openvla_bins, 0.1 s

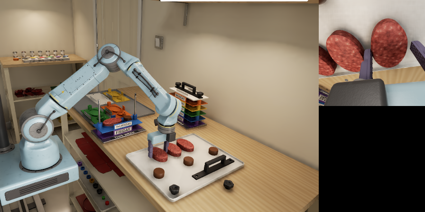R 21 181 984, -7 93 36, -80 16 -57, 65. Base. Camera 546, 6 -93 -36

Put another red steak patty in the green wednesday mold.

128 128 128 128 128 128 183 128 128 128
